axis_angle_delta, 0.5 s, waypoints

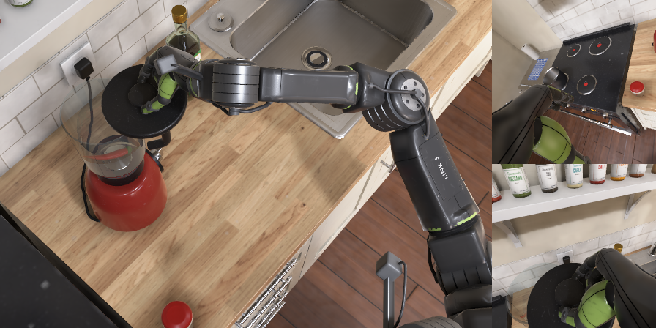R 576 -526 410, 63 8 -77, 13 -99 0, 28, tips 15 18 124, 14 76 125, 6 45 63, -10 43 56, -22 42 51. L 358 -50 446, 0 0 -100, -100 0 0, 96, tips 15 12 123, 21 -106 124, 4 -106 125, -13 -107 122, -28 -104 102. Camera 458 67 1287, -4 -45 -89, -100 7 1

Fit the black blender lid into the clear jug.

right position: 3.3 -0.2 0.0; rotation: 0.58 -0.81 0.08 0.7; gripper: 1.3; thumb: 0.5 4.1 -1.5; index: 0.6 -4.2 -1.7; middle: 0.0 0.0 -0.1; ring: 0.0 0.0 0.0; little: 0.1 -0.1 0.1
left position: 0.0 0.0 0.0; rotation: -0.66 -0.75 -0.04 0.1
